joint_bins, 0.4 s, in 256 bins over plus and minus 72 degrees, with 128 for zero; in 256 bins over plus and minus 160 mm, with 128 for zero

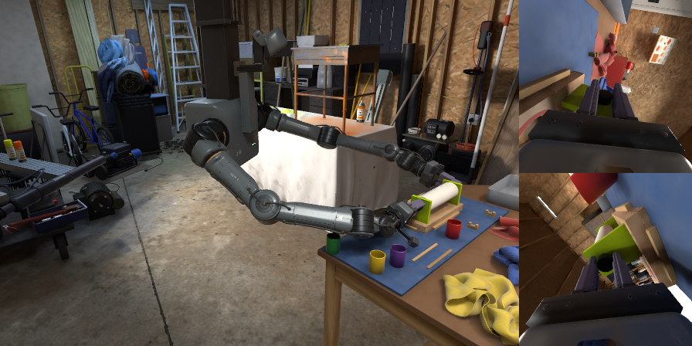R joints 55 17 -39 47 -40 28 -35, 750 -43 93, 48 88 0, -37 20 -91, 29. L joints 67 20 -57 35 -19 9 -36, 876 189 93, 85 -46 -26, 23 -12 97, 27. Torso joints 239. Base. Camera 714 -1171 613, -41 84 -35, 90 42 -4

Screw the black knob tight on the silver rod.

131 134 109 134 146 134 85 105 128 128 128 128 128 128 128 4 128 128 128 128
